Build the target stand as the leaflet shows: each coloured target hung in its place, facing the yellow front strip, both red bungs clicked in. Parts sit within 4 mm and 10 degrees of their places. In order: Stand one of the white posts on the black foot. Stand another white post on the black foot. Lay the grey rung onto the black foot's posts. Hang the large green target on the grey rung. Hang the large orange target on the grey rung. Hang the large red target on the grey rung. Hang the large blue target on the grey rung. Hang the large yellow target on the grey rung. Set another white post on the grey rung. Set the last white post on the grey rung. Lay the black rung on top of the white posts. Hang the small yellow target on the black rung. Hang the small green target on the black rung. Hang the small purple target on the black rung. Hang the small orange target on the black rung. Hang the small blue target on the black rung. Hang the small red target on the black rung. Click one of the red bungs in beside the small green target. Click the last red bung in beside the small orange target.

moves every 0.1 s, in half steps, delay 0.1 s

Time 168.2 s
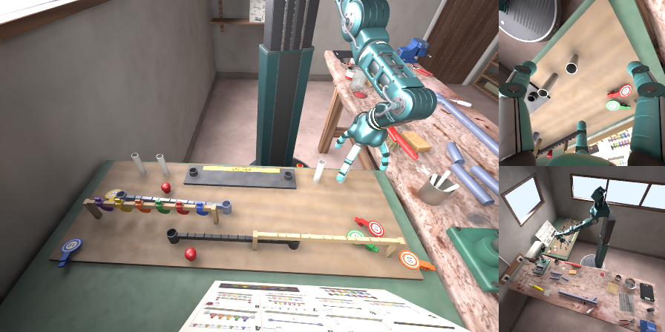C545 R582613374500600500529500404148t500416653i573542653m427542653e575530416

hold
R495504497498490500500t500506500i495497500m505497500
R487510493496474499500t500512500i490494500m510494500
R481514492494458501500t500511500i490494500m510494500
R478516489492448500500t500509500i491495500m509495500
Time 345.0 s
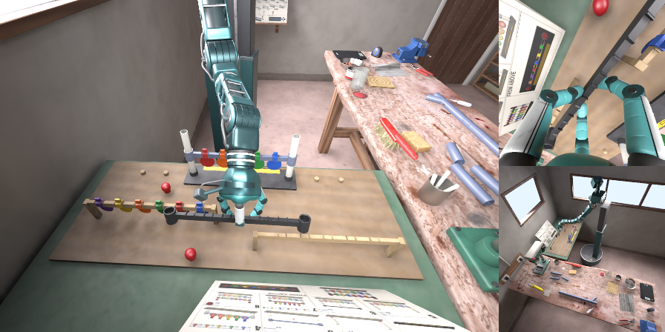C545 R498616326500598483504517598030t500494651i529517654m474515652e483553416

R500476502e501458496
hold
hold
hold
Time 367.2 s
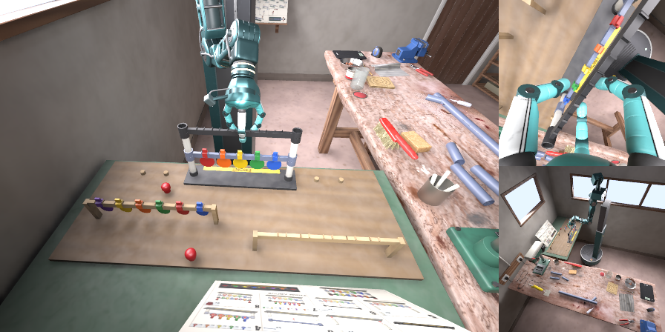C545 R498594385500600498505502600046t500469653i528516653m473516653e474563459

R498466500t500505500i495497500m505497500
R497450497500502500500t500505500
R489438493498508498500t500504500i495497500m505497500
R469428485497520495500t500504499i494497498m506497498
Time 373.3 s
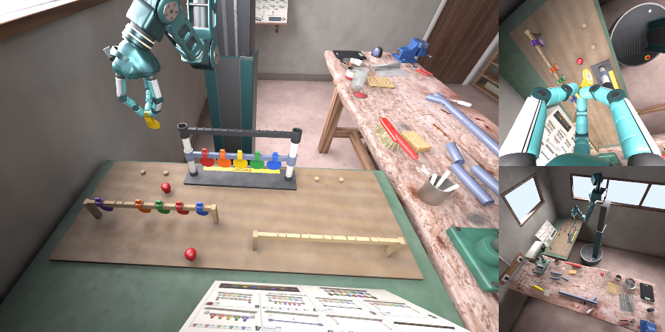C545 R439572382493599490586511550006t500485652i504502647m487507652e466560445

R618508548487502493500
R611530534486506491500
R598544519486506491500
R577546505487506493500
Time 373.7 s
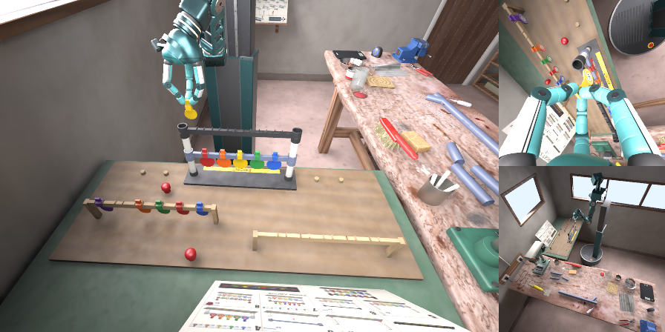C545 R464572392496598480587514548006t500485652i504502647m487507652e471563460

R556538497489504495500
R536528494493502496500t500506497i502501501m507495496
R521518497497502497500t500503498i505503502m504497498
R513510499t500503499i506503503m503498499
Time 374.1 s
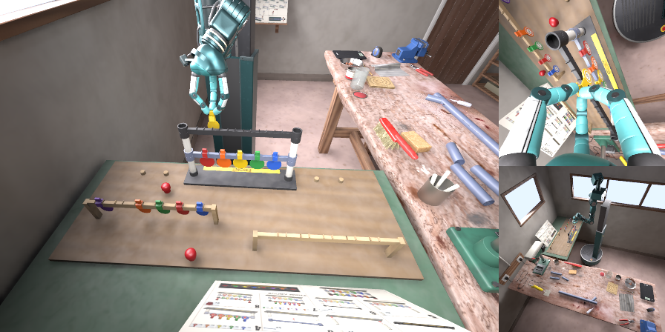C545 R477580392498596472588515544006t500485652i504502647m487507652e470563466

R506506499
R502502498
Rm504497498
R500500498498500500500
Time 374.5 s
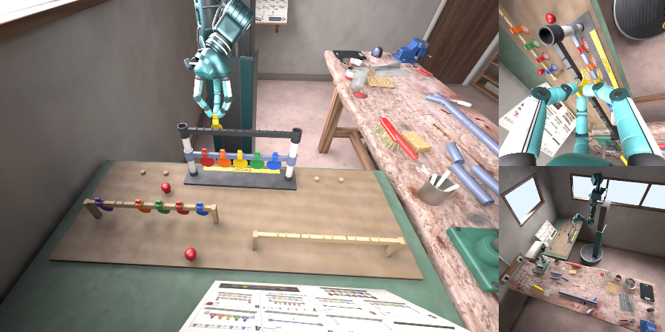C545 R478582392498596472589515544012t500484652i509505650m487508652e470563467

hold
hold
R502506492507500497500
R502512484511498496500
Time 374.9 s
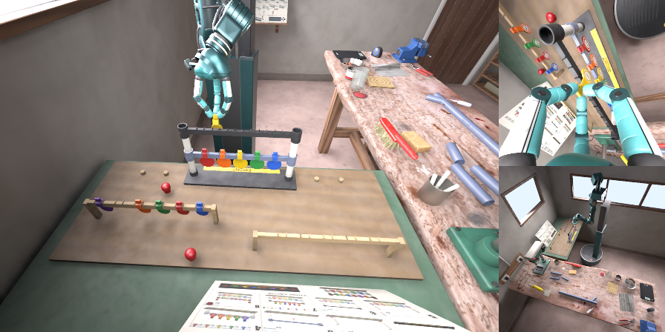C545 R478582392499596471589515543012t500484652i509505650m487508652e470563467

R499512479
R498512481505500497500
R498516489502500498500
R500518498
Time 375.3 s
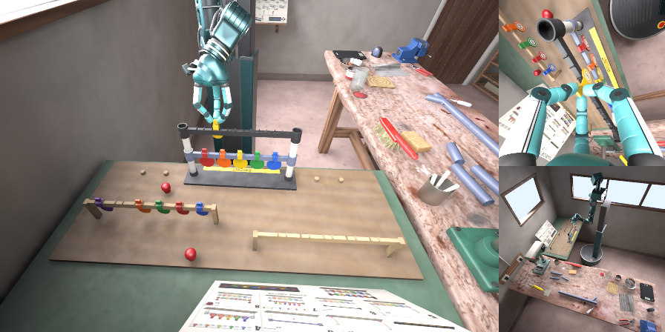C545 R479584388501597477589510545012t500484652i509505650m487508652e472563463

R499518504
R499516504
hold
hold
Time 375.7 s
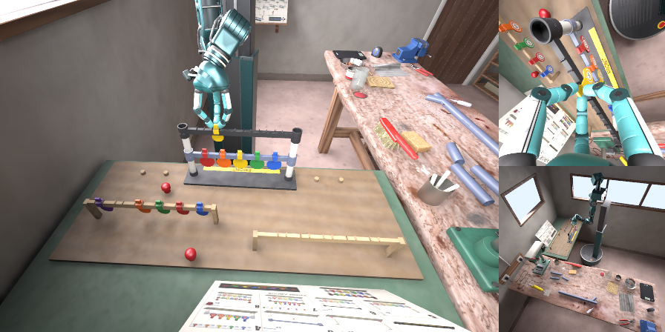C545 R478588388501597477589510545012t500484652i509505650m487508652e471563464

hold
R500500500t500502499m502498499
R500502500t500501500m501500500
Rt500499500i501501500m499501500
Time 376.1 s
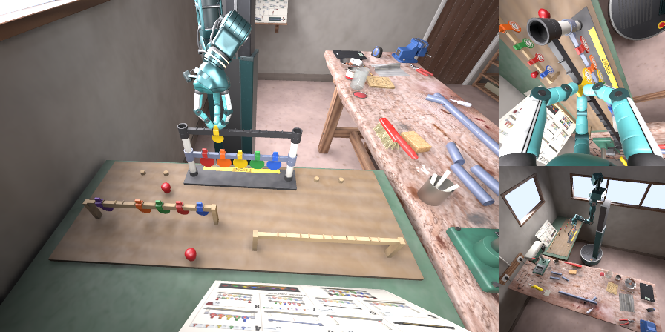C545 R478589388501597477589510545012t500484652i509505650m487508652e471563465

R500496500t500498500i502501500m498501500
R500480498t500497500i503502500m498501500
R497462495t500497500i503502500m498501500
R487442487498500502500t500495500i507504501m495503500
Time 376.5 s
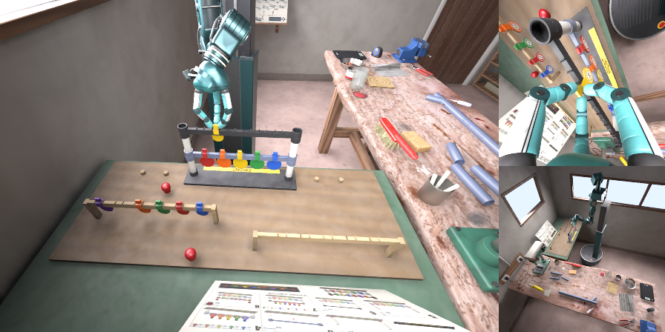C545 R479587388501597476589510545016t500482652i511506650m485509653e471563464

R475430474495498505500i507504502
R456438451490498508500t500497500
R438458432488498509500i504502502
R426490419490498510500t500499500i502501501
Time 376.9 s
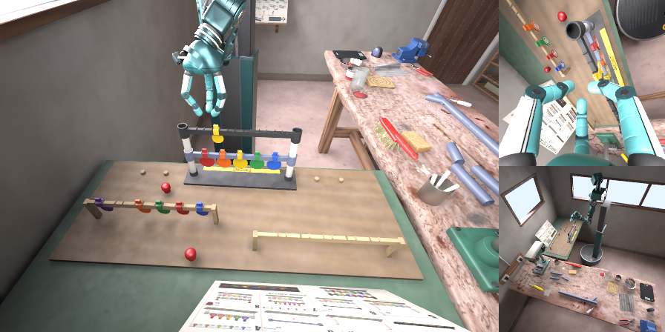C545 R473574382498596472588515545028t500477652i518510651m480511653e474562455

R421522414490500508500
R424554419490502506500
R430578429491502502500
R440596441497502497500
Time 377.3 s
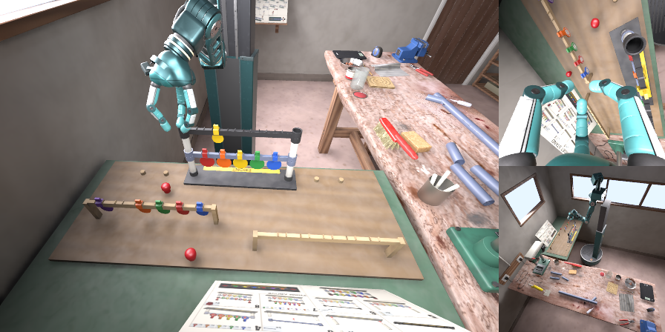C545 R456577364493594466587522544030t500477652i520511652m480512653e471561448

R450602451499502496500
R460598460499502496500
R468588470499502494500
R478568481
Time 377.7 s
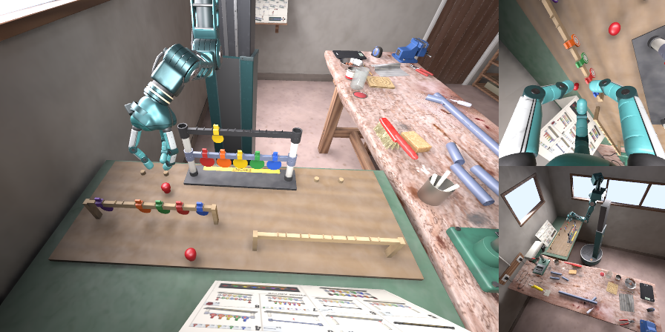C545 R445597353495594466588520543030t500477652i520511652m480512653e468560445

R487548487498500498500
R494530492500500498500
R495518497
R496510499
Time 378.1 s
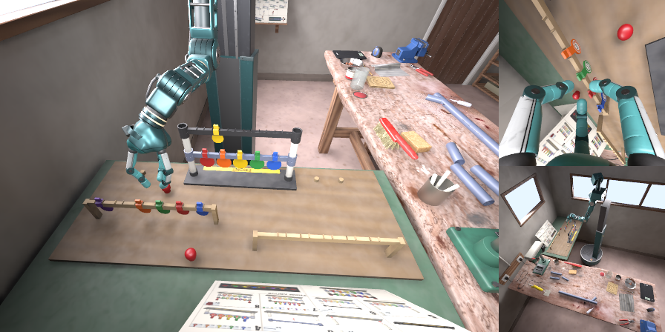C545 R441609349498594466589517543030t500477652i520511652m480512653e467560442

R498506500
hold
hold
R502500500
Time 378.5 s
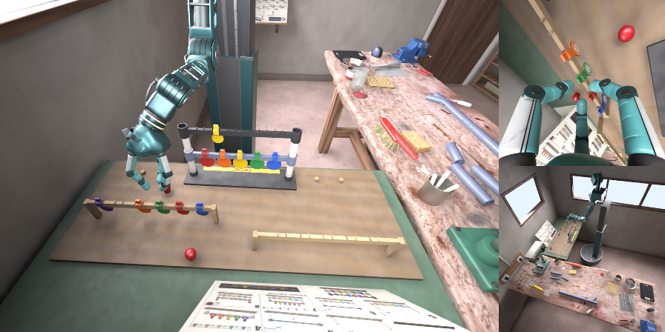C545 R441610349498594466589517543030t500477652i520511652m480512653e466559442

hold
R500504498
R500522492
R499540485
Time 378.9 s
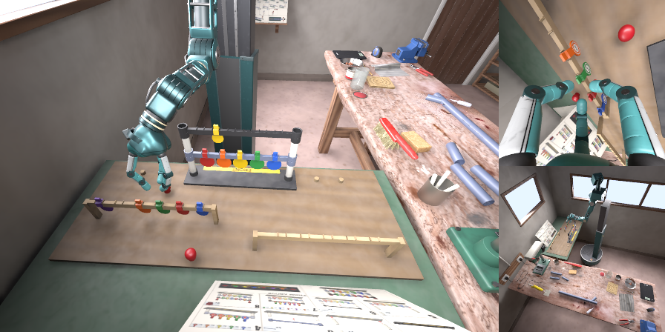C545 R441611349498594466589517543030t500477652i520511652m480512653e466559441

R497544485
R499540487
R500528490
R501518494
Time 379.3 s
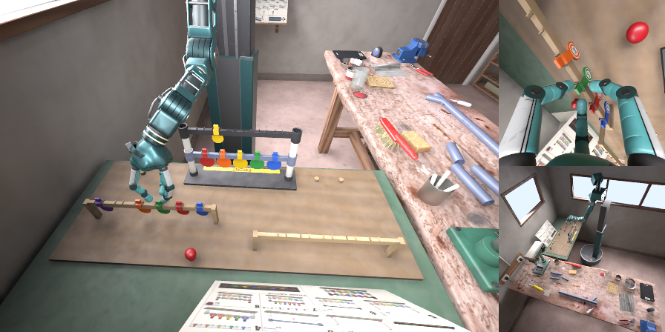C545 R440620346498594466589517543030t500477652i520511652m480512653e466558438

R498510498
hold
R500500500
hold
Rt500503500i498499500m503498500
Rt500505500i496498500m505497500
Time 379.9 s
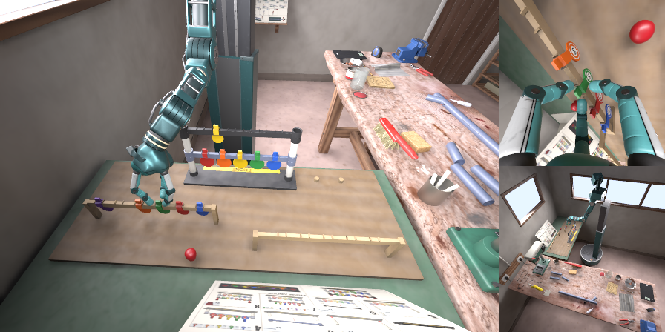C545 R440622345498594466589517543030t500477652i520511652m480512653e466558436

Rt500505500
Rt500505500i496497500m505497500
Rt500505500i496497500m505497500
Rt500501500i499499500m501499500
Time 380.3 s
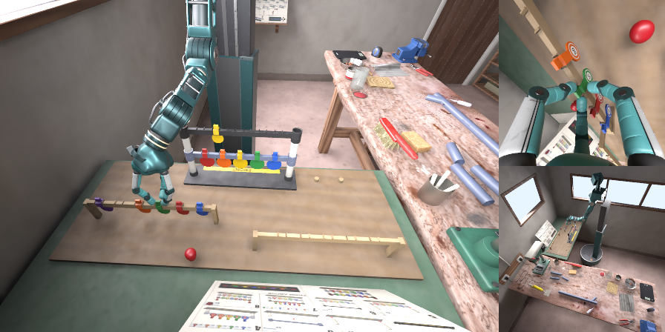C545 R441622345498594466589517543020t500482652i516509653m485509653e466558436

Rt500503498i495497497m505497497
Rt500506496i492495495m509495494
R500500500504500499500t500509496i490494495m511493494
R498498498513500499500i493496497
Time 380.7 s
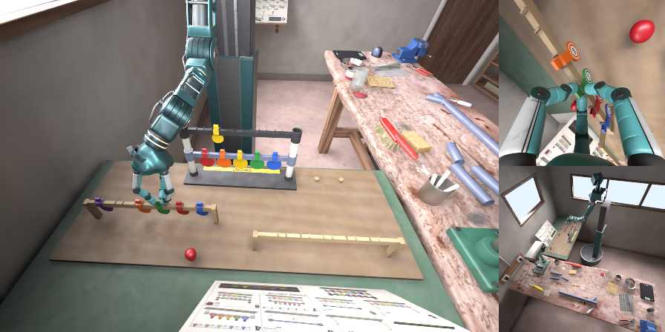C545 R441622345498594466589517543012t500484652i511506650m487508652e466558436

R499494496521500499500t500507497i497498498
R499480496516500500500
R500464498
R500446508505498503500
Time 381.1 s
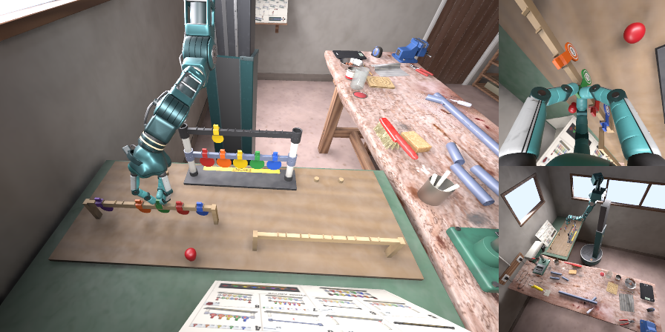C545 R440620345499597477589512544007t500485652i504502647m487507652e465555431

R499434522513494507500
R501418539522490509500
R508404555528488511500
R516398565530484513500
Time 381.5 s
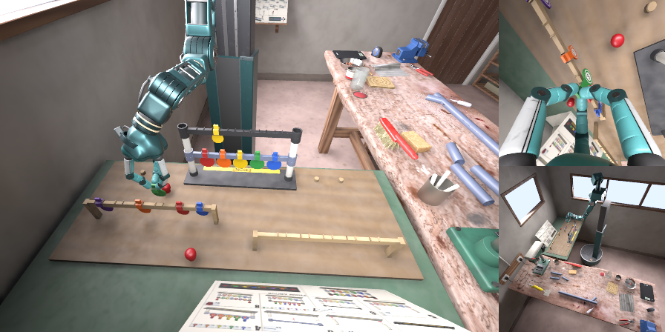C545 R440606350495599486586512549007t500485652i504502647m487507652e466556432

R523398571529482515500
R530400577523484516500
R535404578515486514500
R546416585502492509500
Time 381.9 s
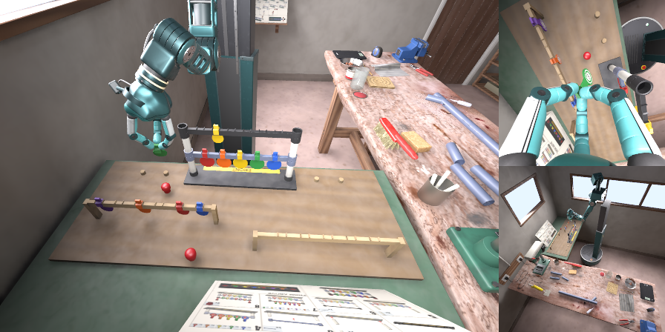C545 R445584365485599503579510561007t500485652i504502647m487507652e469557434

R557434593491498502500
R563466592481506494500
R563498584473514485500
R552526561470518479500
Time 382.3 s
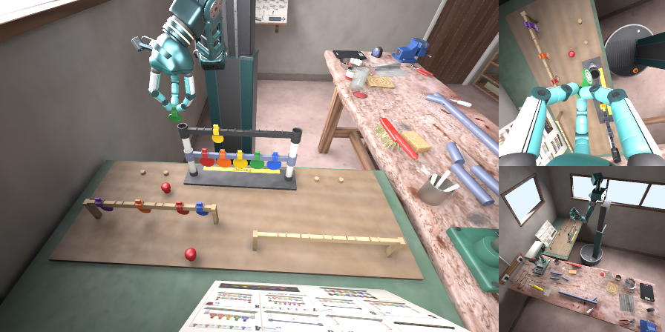C545 R456570384483598496577516562007t500485652i504502647m487507652e473560445

R539544538472520477500
R527546518477516482500
R515538506484510488500
R508528500490506491500
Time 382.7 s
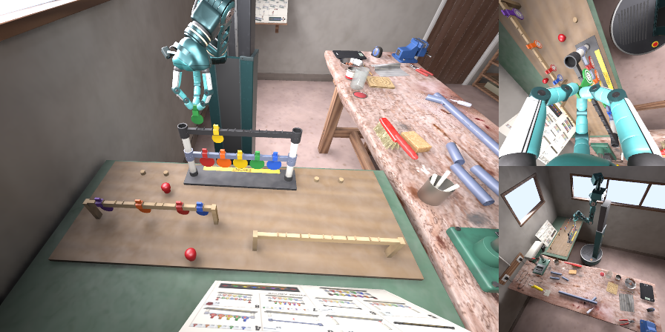C545 R465577393495597477586516548007t500485652i504502647m487507652e470563466

R506518499493504494500
R504510499497502497500
hold
R500502500
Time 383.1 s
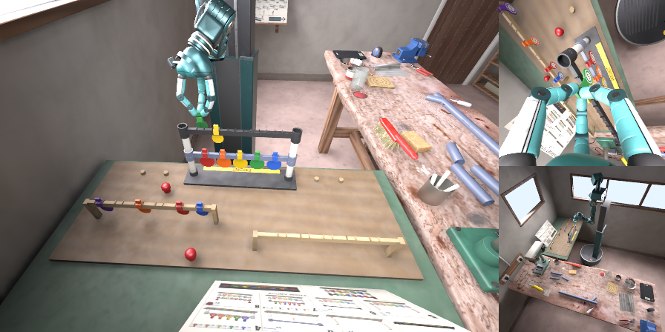C545 R467581393498596471589515544007t500485652i504502647m487507652e469563471

hold
hold
hold
R499508496497502497500
R498516489495502495500
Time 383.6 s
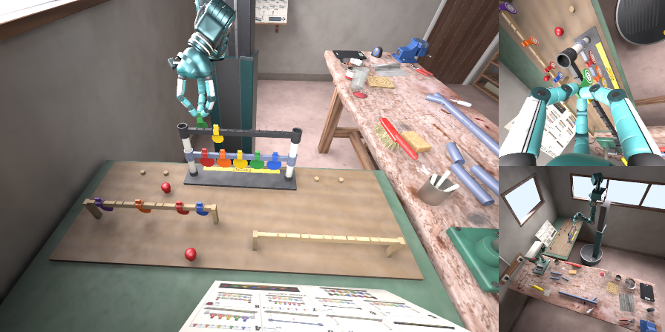C545 R467582392498596471589515544007t500485652i504502647m487507652e469563471

R499516485
R498514483
R499516487
R501520496
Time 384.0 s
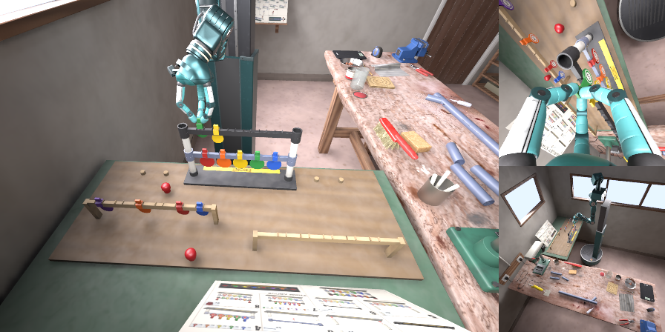C545 R467585389500595469589514543007t500485652i504502647m487507652e469563472

R500518502
R499514504
R500508502
hold
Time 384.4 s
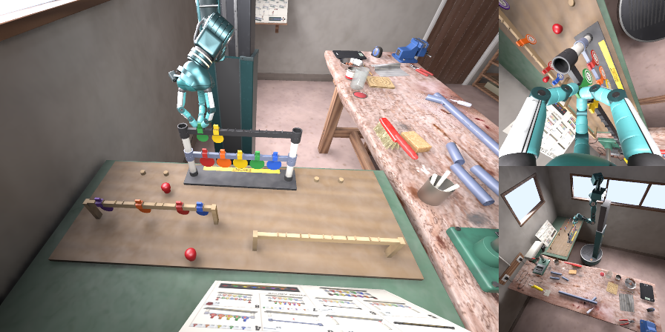C545 R467589390500595469589514543007t500485652i504502647m487507652e468563473

hold
R500502500t500503498m505497497
R500502500t500501500m501500500
Rt500499500i501501500m499501500
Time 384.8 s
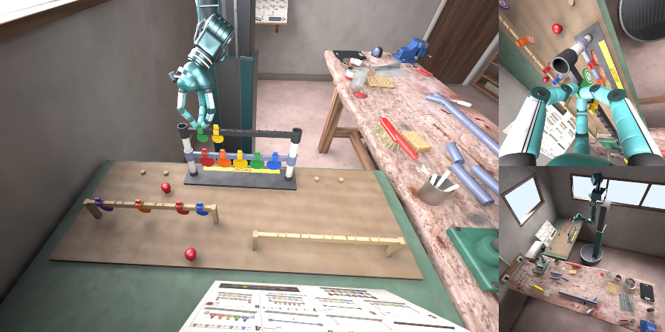C545 R467589389500595469589514543007t500484652i504502647m487507652e468563474

R500496500t500499500i502501500m499501500
R500478500t500498499i503502500m498501499
R497458497t500497500m498501500
R484438488504500501500t500494500i509505503m494503500
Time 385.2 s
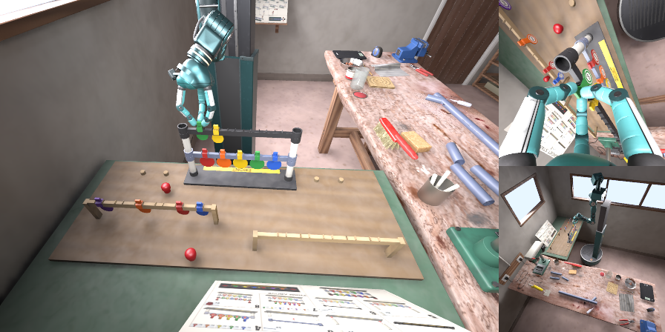C545 R467586390500595469589514543012t500482651i506504646m485509652e468563473

R467428476510498500500t500495501i511506505
R438434459514496501500i510506505
R411448442518496504500i507504503
R394476433518498504500
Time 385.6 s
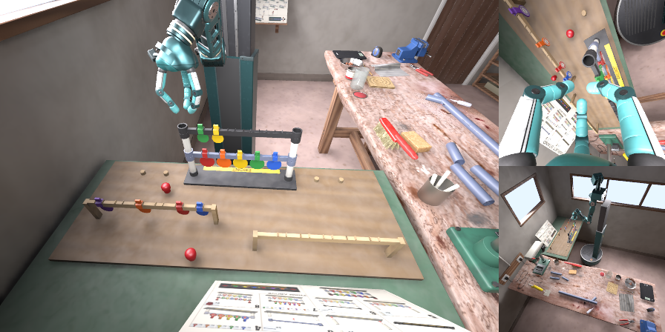C545 R457572383500597476588511545027t500477652i517510651m480512652e471563457

R391502432515498506500i503502501
R390530434509500504500
R395550439505502503500
R404566445
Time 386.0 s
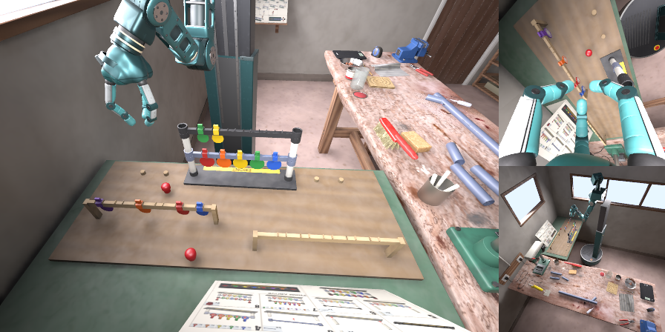C545 R433574369498599487588508547030t500477652i520512652m480512652e464558438

R410578446498502502500
R411586449496502499500
R417590452494502499500
R427586459494502501500
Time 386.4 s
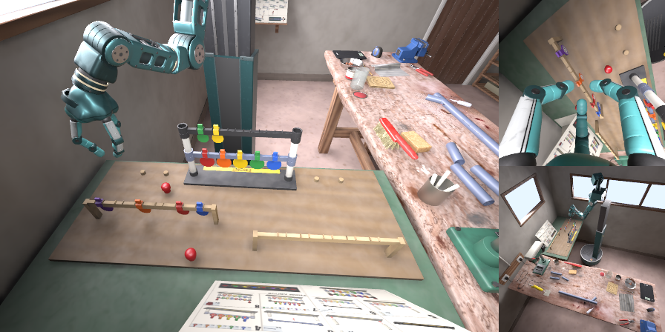C545 R413591357499599488588507546031t500477652i520512652m480512652e455554431

R440578466494502501500
R457560474494500501500
R472544481494500501500
R484528488
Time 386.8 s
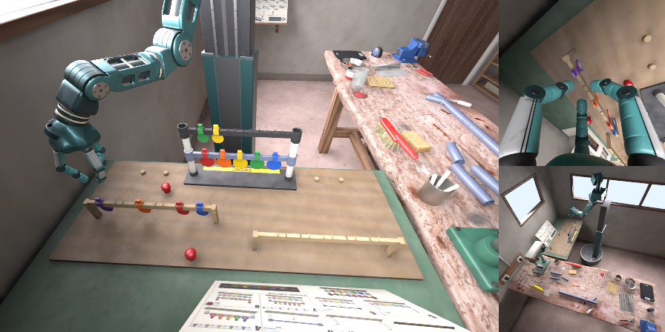C545 R400605350500599485589507545031t500477652i520512652m480512652e448550426

R491518494
R495510497
R498506500
hold
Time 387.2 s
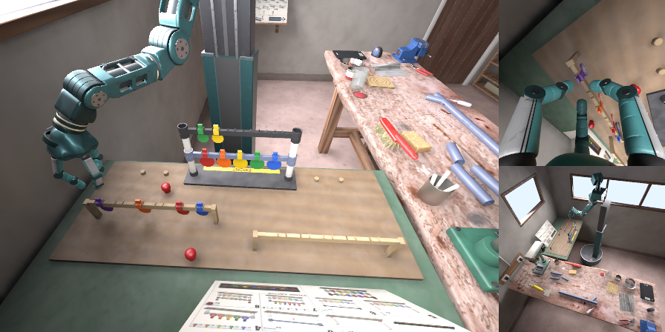C545 R398609349499599483589508545031t500477652i520512652m480512652e446548424

R500502500
hold
hold
R501524496
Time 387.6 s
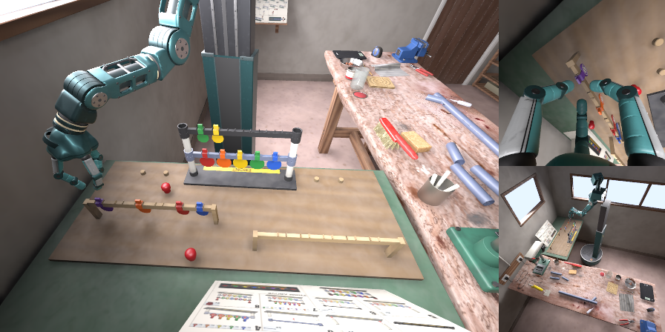C545 R398609349499599483589508545031t500477652i520512652m480512652e446548424

R500546492
R500548490
R500540492500498500500
R501532494
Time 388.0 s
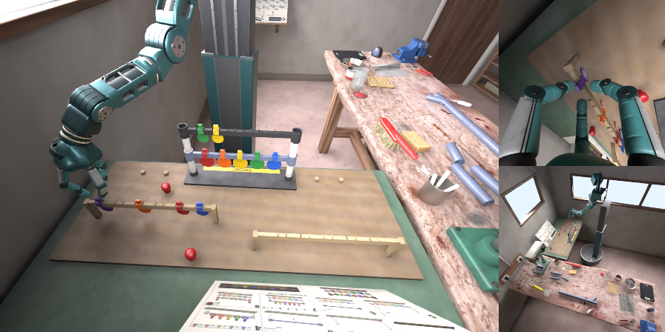C545 R398618347499599483589508545031t500477652i520512652m480512652e445546422

R501520496500500502500
R500510500
hold
hold
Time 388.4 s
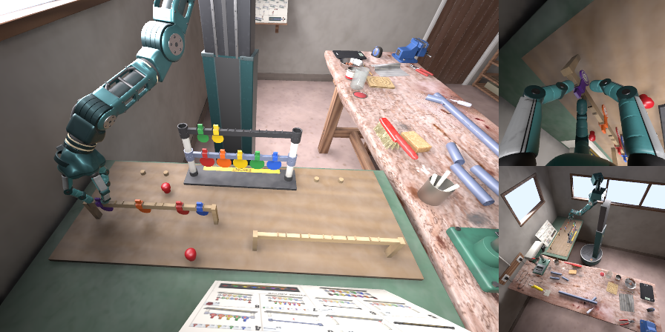C545 R398622347499599484588509546031t500477652i520512652m480512652e444544419

hold
Rt500503500i498499500m502499500
Rt500505500i496498500m507496500
Rt500505500i496497500m508495500
Rt500505500i496497500m504498500
Rt500505500i495497500m504498500
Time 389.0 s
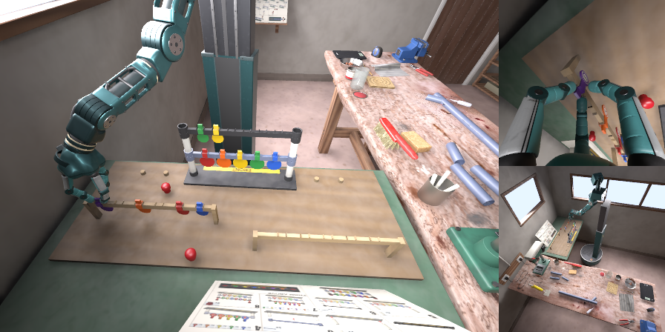C545 R398622347499599483588509546022t500481652i517510653m485509652e444544419

R500500500t500504500m500500499
Rt500502499i497498498m505497498
Rt500505497i494497496m509495495
R500500500502500498500t500502498i498499498m507496497
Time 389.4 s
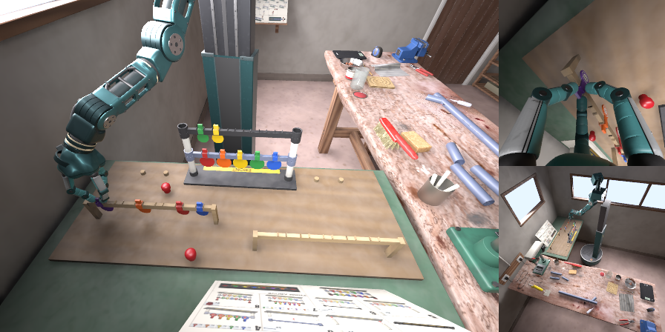C545 R398621347499599483588509546016t500484653i513507652m485509653e444544419

R500498498513500499500m506497497
R499496496521500499500
R499486496516500500500t500503498
R498476498t500504498i499499499m507496496
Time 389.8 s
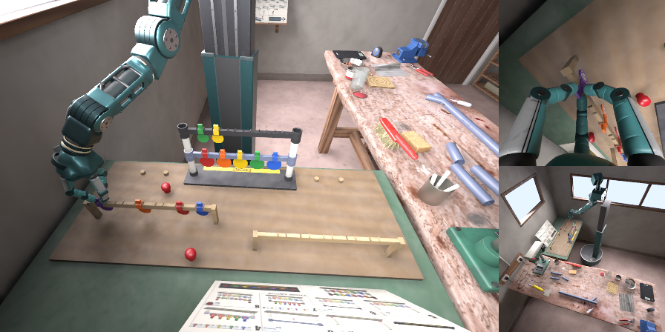C545 R398621347500600492589504546013t500484652i510506650m486508652e442539413

R500466500t500503499i499500500m505497498
R502456502i501500500m504498498
R502442502m503498499
R502434500m504498498
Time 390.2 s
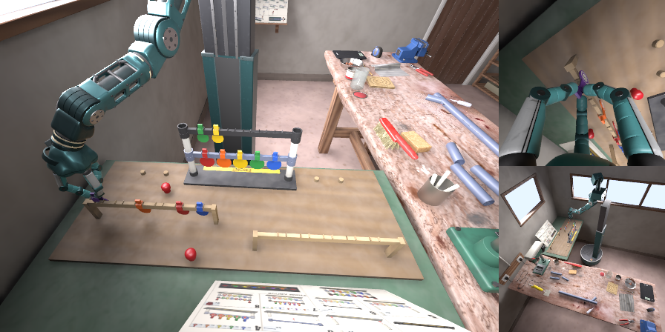C545 R398614346499600494589503546012t500484652i510506650m487507652e443540415

R500440498t500505498i499499500m505497498
R500454500i497498499m506496497
R498474500t500504498i498499499m505497497
Rt500502499i501501501m503498499
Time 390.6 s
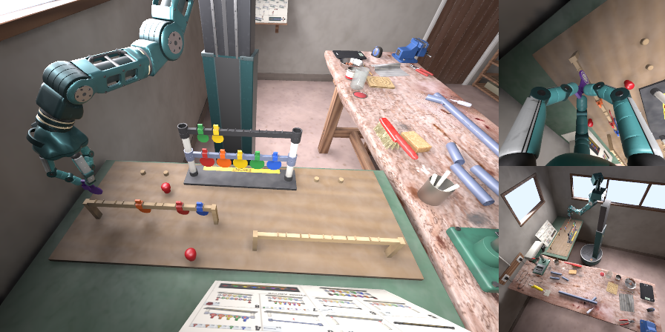C545 R398602346499600494589503546012t500484652i510506650m487508652e444542417

Ri502501501m503498499
Rt500503499
Rm504497498
hold
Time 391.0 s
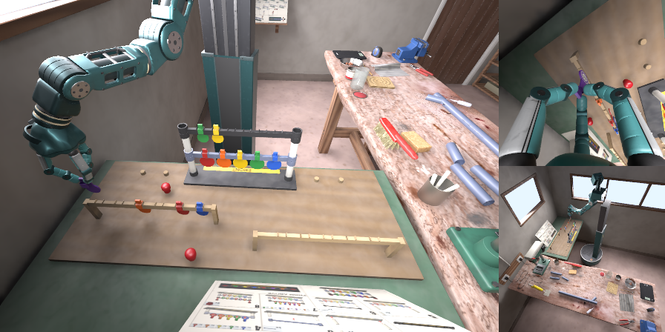C545 R398601346500600494589503546013t500484652i510506650m487508652e444542417

B496500500
B486500500
B472500500
B458500501
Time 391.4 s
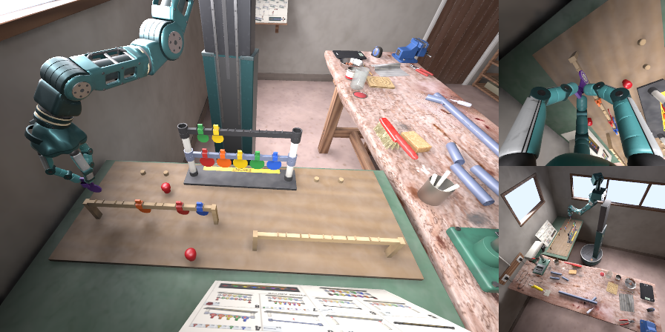C545 R398601348500600495589503546013t500484652i511506650m487508652e445542419

B448500501
B443500501
B441500501
B445500501
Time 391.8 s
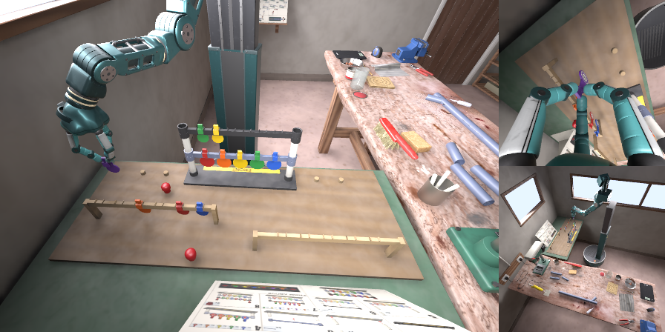C545 R404600369500600494588503547013t500484652i511506650m487508652e450542439

B453500501
B464500501
Rm503497498 B477500501
hold
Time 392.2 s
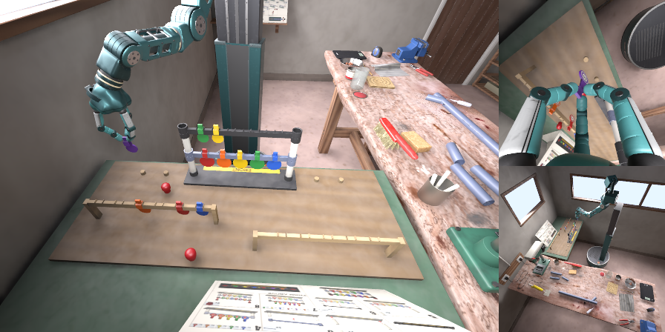C545 R409600390499600494588503547013t500484652i511506650m487508652e455542459

hold
Rm503497499
Rm503497499
Rm503497499
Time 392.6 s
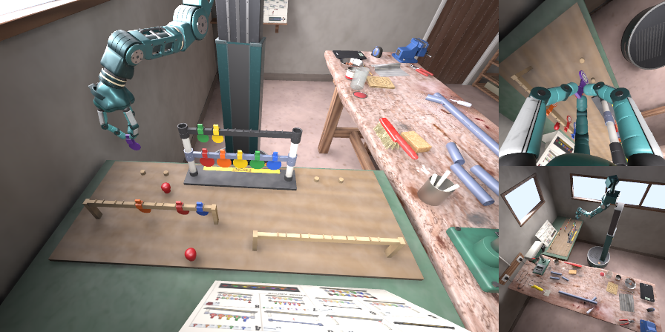C545 R409601391500600494588503547013t500484652i511506650m487508652e455542462

Rm503497498
Rm503496498
Rm503496498
Rm503497498
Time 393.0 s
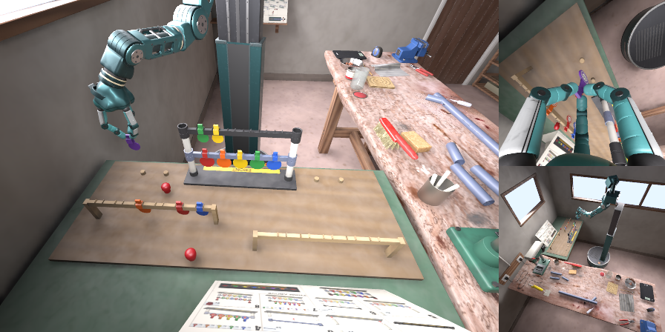C545 R409600391500600494588503547013t500484652i511506650m487508652e455542461

Rm503497498
R510496502m503497498
R542486514502502500500m503497498
R575478521504502501500m503497499
